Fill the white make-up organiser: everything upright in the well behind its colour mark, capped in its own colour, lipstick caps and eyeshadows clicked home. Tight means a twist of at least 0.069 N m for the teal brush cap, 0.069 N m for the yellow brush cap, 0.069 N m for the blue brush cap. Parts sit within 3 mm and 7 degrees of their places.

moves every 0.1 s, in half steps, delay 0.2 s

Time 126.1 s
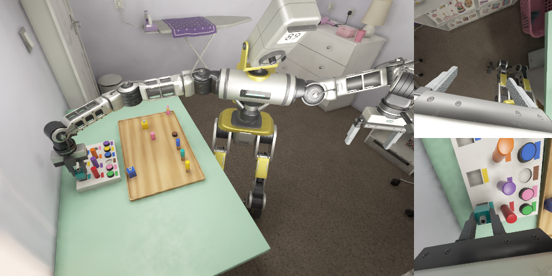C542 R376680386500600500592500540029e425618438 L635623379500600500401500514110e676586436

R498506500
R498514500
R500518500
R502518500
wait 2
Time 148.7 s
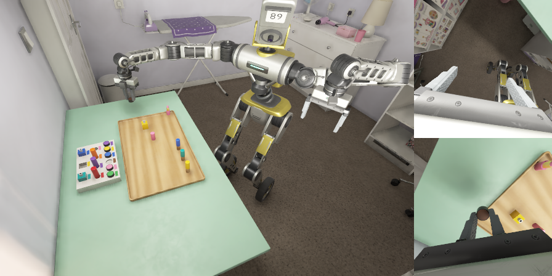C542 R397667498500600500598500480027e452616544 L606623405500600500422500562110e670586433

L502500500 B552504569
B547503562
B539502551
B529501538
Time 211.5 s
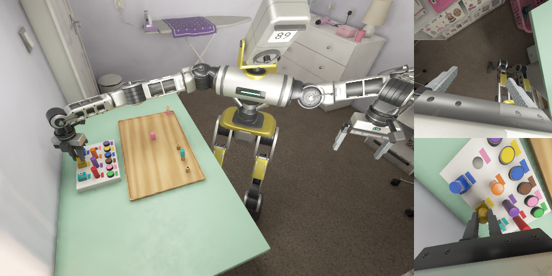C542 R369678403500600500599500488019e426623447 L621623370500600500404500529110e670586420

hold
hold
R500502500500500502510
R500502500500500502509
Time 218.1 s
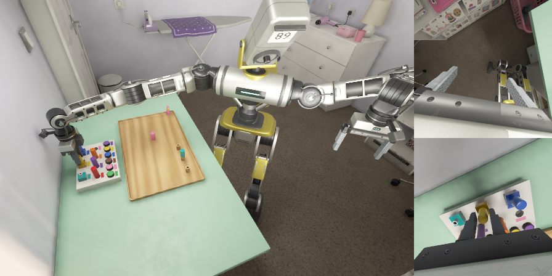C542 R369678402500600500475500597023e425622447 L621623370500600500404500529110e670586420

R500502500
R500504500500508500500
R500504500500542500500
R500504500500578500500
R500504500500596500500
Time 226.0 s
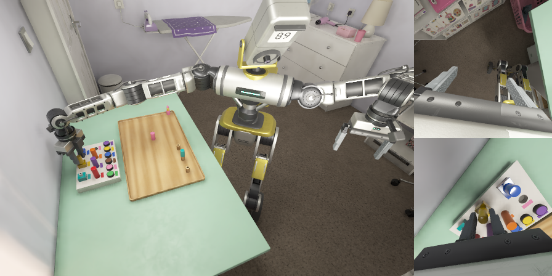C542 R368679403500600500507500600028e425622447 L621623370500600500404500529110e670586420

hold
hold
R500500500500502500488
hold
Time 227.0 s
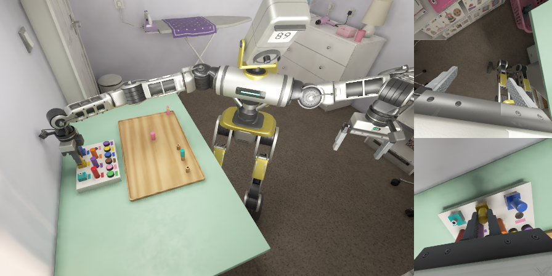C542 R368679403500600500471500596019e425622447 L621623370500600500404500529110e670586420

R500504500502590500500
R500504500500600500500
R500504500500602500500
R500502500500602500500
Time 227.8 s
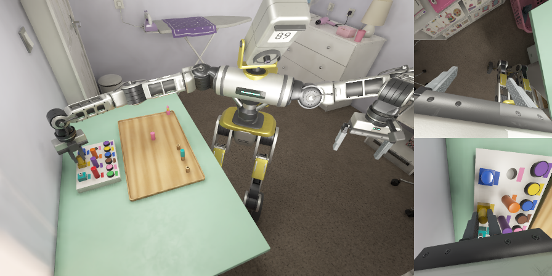C542 R369679403500600500580500560019e425622447 L621623370500600500404500529110e670586420

R498502500500602500500
R498502500500602500500
R498502500500578500500
R498502500500538500500
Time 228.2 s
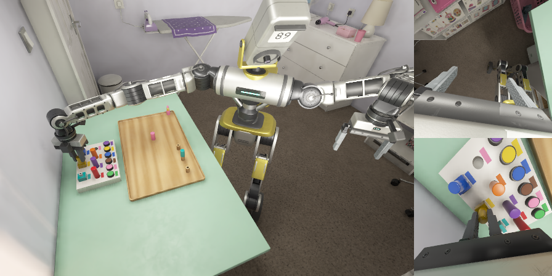C542 R369679403500600500599500489019e426623447 L621623370500600500404500529110e670586420

hold
R498502500500502502500
hold
hold
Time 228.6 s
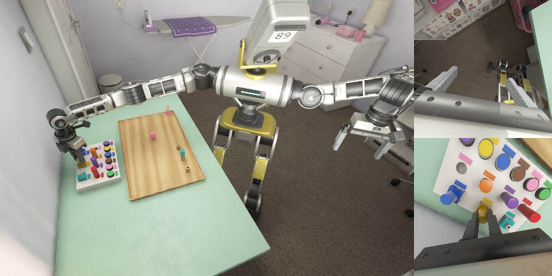C542 R369679403501600500593499463019e426623446 L621623370500600500404500529110e670586420

hold
R500500498500500500510
R500500498500500500509
hold
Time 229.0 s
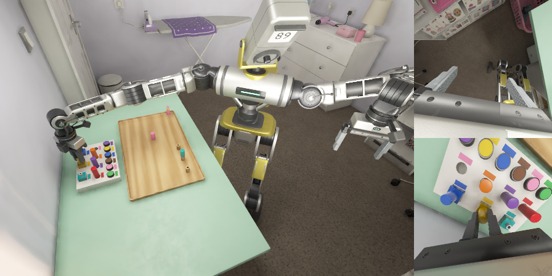C542 R369679403500600500593500463019e426623447 L621623370500600500404500529110e670586420

hold
R500500500500476500500
R500500500500436500500
R500500500500408500500
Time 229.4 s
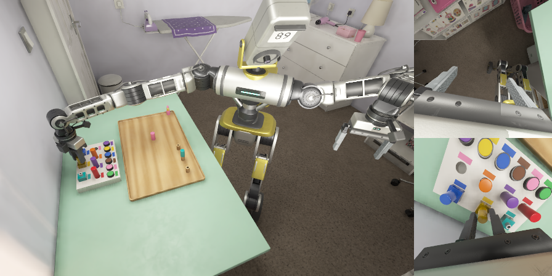C542 R369679402500600500593500464028e426623447 L621623370500600500404500529110e670586420

R500500500500398500500
R500500500500396500500
R500500500500396500500
R500500500500396500500
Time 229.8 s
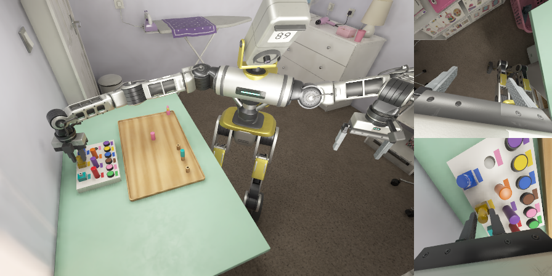C542 R369679402500600500595500530028e426623447 L621623370500600500404500529110e670586420

R500500500500396500500
R500500500500398498500
R500500500500398498500
R500500500500396500500
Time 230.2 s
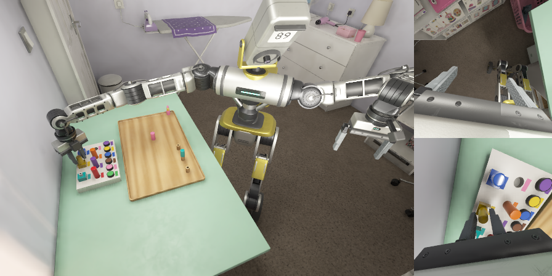C542 R369679403500600500548500588028e425622447 L621623370500600500404500529110e670586420

R500500500500396500500
R500500502500420500500
R500500500500460500500
hold
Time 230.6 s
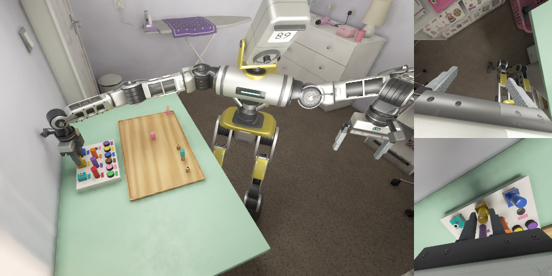C542 R369679403500600500476500597028e425622447 L621623370500600500404500529110e670586420

hold
R500500498500500500488
hold
hold
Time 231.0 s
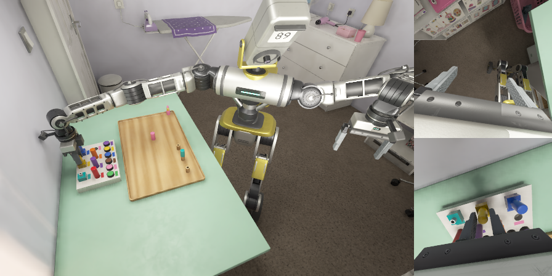C542 R368679403500600500466500594023e425622447 L621623370500600500404500529110e670586420

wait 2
R500502500
R500502500500524500500
R500502500500564500500e502510500
R500502500500592500500
R500502500500602500500
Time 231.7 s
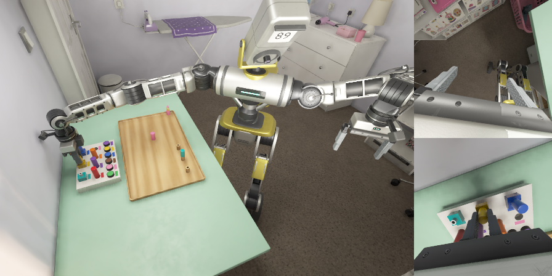C542 R368679402500600500472500596019e425622446 L621623370500600500404500529110e670586420

R500502500500604500500
R500502500500604500500
R500502500500602500500
R500502500500602500500
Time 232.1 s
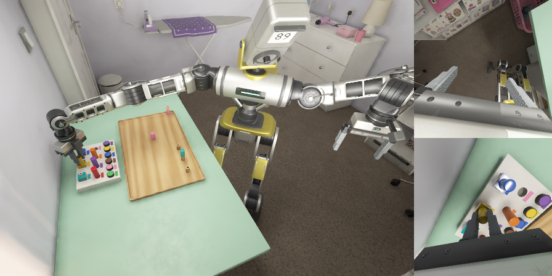C542 R369679402500600500542500591019e426623446 L621623370500600500404500529110e670586420

R500502500500604500500
R498502500500604500500
R498502500500604500500
R500500498500606502500
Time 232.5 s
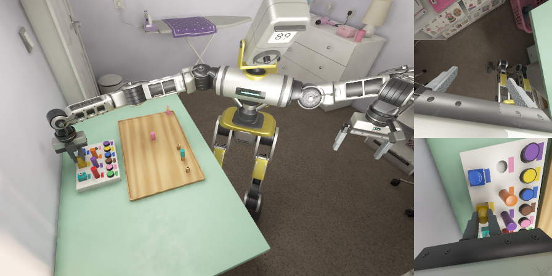C542 R369679403500600500593500537019e426623446 L621623370500600500404500529110e670586420

R498500498500582502500
R498500500500542500500
hold
hold
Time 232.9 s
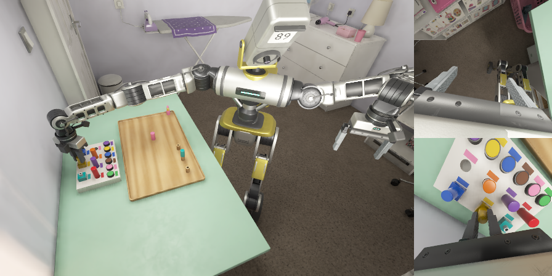C542 R369679403500600500595500468020e426624447 L621623370500600500404500529110e670586420

R498500500500500500510
R498500500500500500509
hold
hold
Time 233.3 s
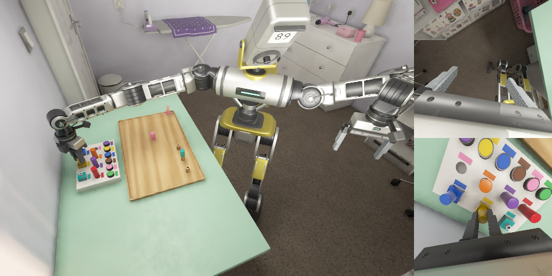C542 R369679403501600500593500463021e426623446 L621623370500600500404500529110e670586420

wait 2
R500484500
R504464502
R517444515
R532436530
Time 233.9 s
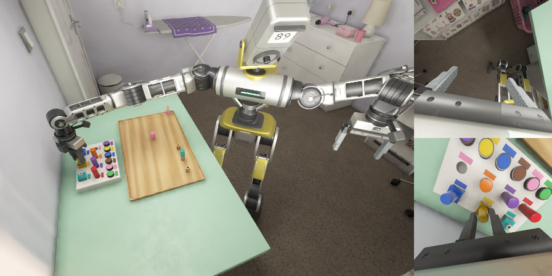C542 R368678402500600500593500463028e426623446 L621623370500600500404500529110e670586420

R549454547
R563478558500500500500
R572492566
R582496571500500498503
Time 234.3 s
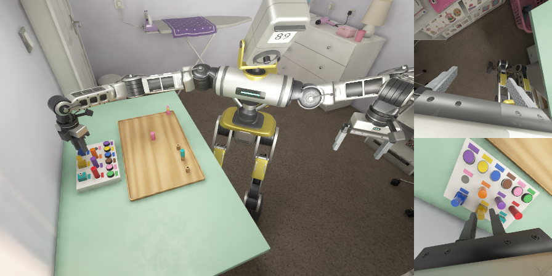C542 R375667408500600500593500463028e422621462 L621623370500600500404500529110e670586420

R586500573
R588502575
R587502577
R587500577
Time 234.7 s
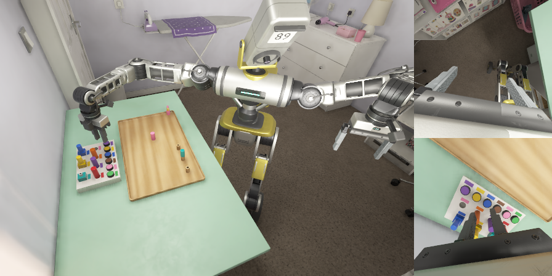C542 R391666423499600500593501463031e424610487 L621623370500600500404500529110e670586420

R586500575
R586502575
R586502575
R586500575500500498503
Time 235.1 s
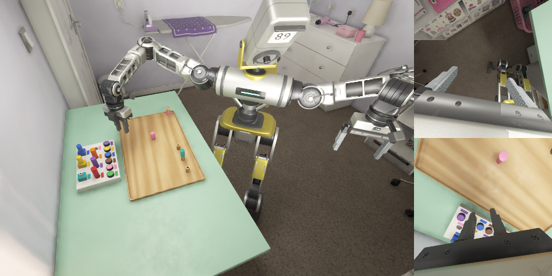C542 R410666439499600500593501463031e434594505 L621623370500600500404500529110e670586420

R582500573
R578502571
R563510556
R540518534
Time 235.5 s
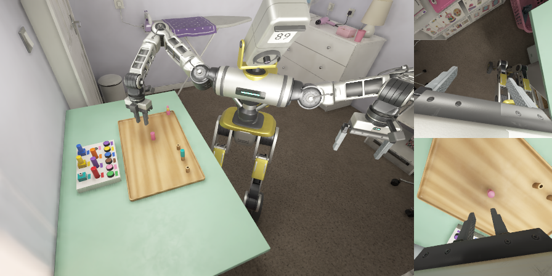C542 R428666454500600500593500463034e449583518 L621623370500600500404500529110e670586420

R519516517
R506508506
hold
hold
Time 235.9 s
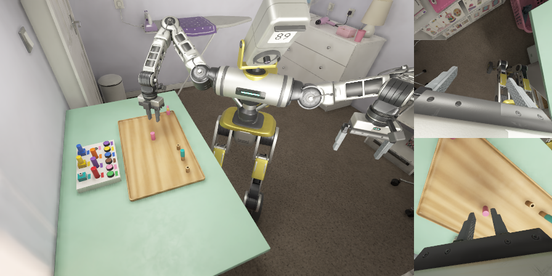C542 R438669463500600500593500463034e458579523 L621623370500600500404500529110e670586420

B500500499
B501500491
B502500477
B504500462
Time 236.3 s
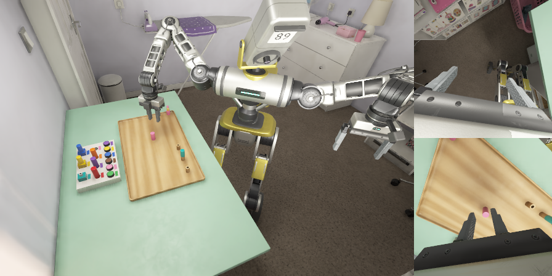C542 R438669463500600500593500463034e458579523 L621623369500600500404500529110e670586420

R500500502500502500500 L498500498 B505500449
B507500438
L498500500 B507499431
B508499428
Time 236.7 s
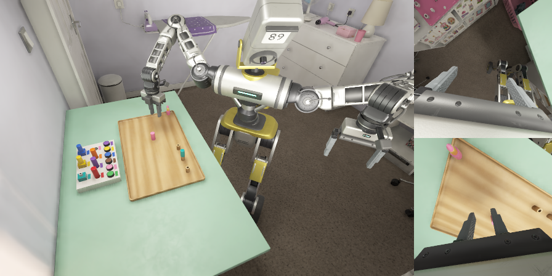C542 R438669476500600500587500451034e464579531 L608624360500600500409500541110e665586407

B508499428
B507500432
B506500440
B505500450
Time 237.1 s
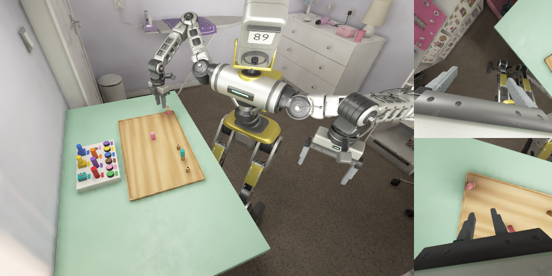C542 R442669497500600500575500434034e479579545 L583623348500600500420500559110e648585381

B504500463
B503500477
R500500500 L502500500
R498500498 L504500500
